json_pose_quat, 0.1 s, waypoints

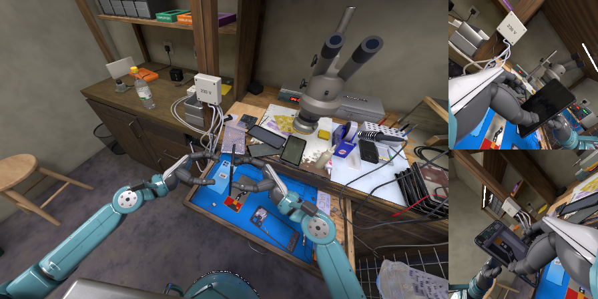R 428 5 222, 0 100 1, 100 0 0, 57, tips 15 9 124, 21 80 125, 4 83 125. L 429 76 224, 2 -100 -1, -100 -2 0, 62, tips 15 -8 124, 21 -85 125, 4 -86 125. Base. Camera 194 11 584, 65 9 -75, 14 -99 0
{"right": {"position": [0.428, 0.005, 0.222], "rotation": [0.499, -0.499, -0.499, -0.503], "gripper": 0.057, "thumb": [0.015, 0.009, 0.124], "index": [0.021, 0.080, 0.125], "middle": [0.004, 0.083, 0.125]}, "left": {"position": [0.429, 0.076, 0.224], "rotation": [0.493, 0.507, -0.499, 0.501], "gripper": 0.062, "thumb": [0.015, -0.008, 0.124], "index": [0.021, -0.085, 0.125], "middle": [0.004, -0.086, 0.125]}, "base": [0.000, 0.000, 0.000]}

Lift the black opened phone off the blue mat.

{"right": {"position": [0.428, 0.004, 0.223], "rotation": [0.498, -0.499, -0.502, -0.501], "gripper": 0.043, "thumb": [0.017, 0.036, 0.120], "index": [0.020, 0.065, 0.123], "middle": [0.004, 0.072, 0.123]}, "left": {"position": [0.429, 0.074, 0.224], "rotation": [0.492, 0.507, -0.498, 0.502], "gripper": 0.061}}
